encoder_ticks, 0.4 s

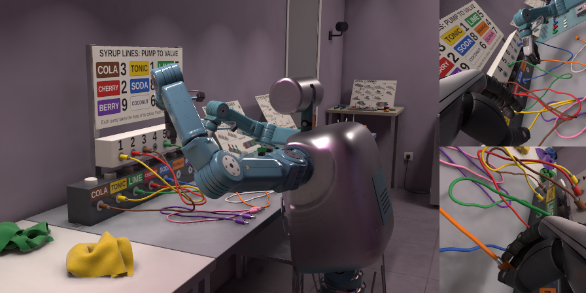R joints 103 25 -63 94 86 -84 -13, 563 -45 108, 13 -13 -98, 23 97 -10, 10, tips 15 34 124, 23 59 125, 6 59 125. L joints 125 79 -56 95 126 -98 -18, 424 368 288, 9 -17 -98, -58 79 -19, 24, tips 15 -27 124, 24 -66 125, 6 -67 125. Torso joints 150. Base. Camera -334 1586 520, 44 -88 -18, -89 -45 0
3219,2332,1335,3114,3025,1096,1902,10,15,34,124,23,59,125,6,59,125,3472,2947,1412,3126,3481,935,1848,24,15,-27,124,24,-66,125,6,-67,125,150,0,0,2048

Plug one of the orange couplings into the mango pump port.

3199,2289,1332,2921,3061,1089,1608,0,18,61,113,21,46,120,5,46,119,3472,2947,1412,3126,3481,935,1848,25,15,-27,124,24,-66,125,6,-67,125,150,0,0,2048
